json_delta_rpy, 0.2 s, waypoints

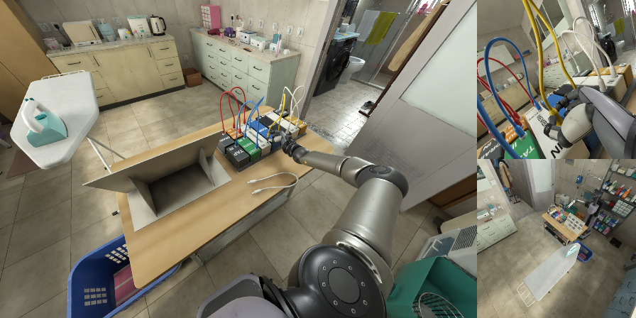R 589 -445 877, 78 59 -22, 61 -79 1, 3, tips 14 27 90, 15 47 92, 5 38 52, -8 36 47. Base. Head -28 48. Camera 120 -40 1375, 59 -31 -74, -47 -88 0

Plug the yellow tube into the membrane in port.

{"arm": {"position": {"x": -1.1, "y": -0.8, "z": -12.3}, "rotation": {"roll": -0.4, "pitch": -0.8, "yaw": 0.0}, "grip": 0.00, "thumb": {"thumb_x": 2.7, "thumb_y": 17.8, "thumb_z": -9.8}, "index": {"index_x": 4.3, "index_y": -17.2, "index_z": -12.1}, "middle": {"middle_x": 0.0, "middle_y": 0.0, "middle_z": -0.1}, "ring": {"ring_x": 0.0, "ring_y": -0.2, "ring_z": 0.2}}, "head": {"pan": 0.1, "tilt": 0.0}}
